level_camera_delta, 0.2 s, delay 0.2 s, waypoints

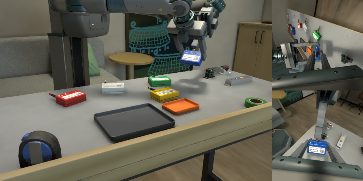R 229 185 948, 35 76 55, 83 1 -55, 79. L 242 160 979, -44 64 -63, 31 76 56, 22. Camera 1095, 0 34 94, 100 0 0

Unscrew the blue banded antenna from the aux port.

R500500500500500500486 L500500500447578424500
